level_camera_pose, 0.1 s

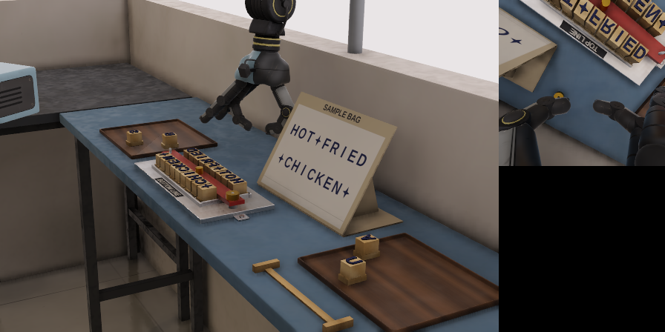R 21 453 1553, -9 99 -10, -85 -2 52, 36, tips 0 -31 158, 30 123 158, 0 28 160, -30 124 157. Camera 535, 0 33 95, 100 0 0
R505613638491599490415498552036t500500500i500500500m500500500r500500500

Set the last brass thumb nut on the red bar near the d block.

R510616639492599491415498552035i500502498m500499500r500499500
